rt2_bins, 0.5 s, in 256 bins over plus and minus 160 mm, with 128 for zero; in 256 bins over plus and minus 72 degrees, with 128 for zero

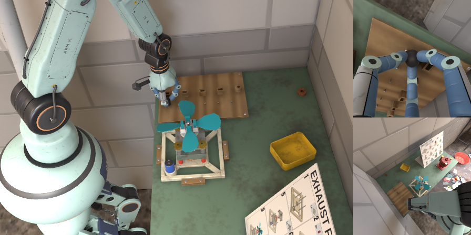R 314 152 26, 1 1 -100, 30 95 1, 19, tips 0 -17 146, 15 9 146, -15 9 147. Base. Camera 215 -779 1035, 8 64 -77, 96 -25 -10

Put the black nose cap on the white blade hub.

0 130 103 197 128 128 128 249 128 128 128 128 128 128 129 127 127 128 128 128
